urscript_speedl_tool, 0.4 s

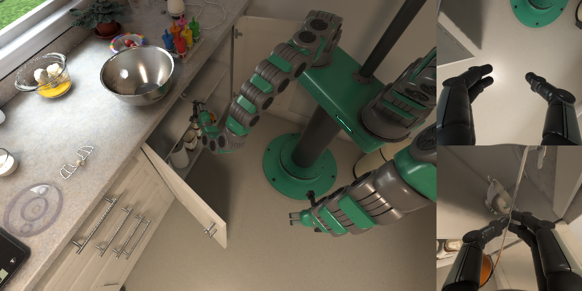R -147 874 746, -38 5 92, 50 -83 26, 0, tips 0 -9 146, 12 9 147, -12 3 146. L 282 831 165, 3 99 16, 100 -4 1, 55, tips 0 36 145, 12 -36 147, -12 -35 146. Camera 1395, -3 87 50, 100 4 0

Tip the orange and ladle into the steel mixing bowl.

speedl(in_tool([-0.041, 0.090, -0.120, 0.20, 0.35, 0.18]), a=5) # right
rq_move(255) # right
set_thumb([0.000, 0.000, 0.000]) # right
set_index([0.000, 0.000, 0.000]) # right
set_middle([0.000, 0.000, 0.000]) # right
speedl(in_tool([0.000, 0.000, 0.000, 0.00, 0.00, 0.00]), a=5) # left
rq_move(143) # left
set_thumb([0.000, 0.000, 0.000]) # left
set_index([0.000, 0.000, 0.000]) # left
set_middle([0.000, 0.000, 0.000]) # left
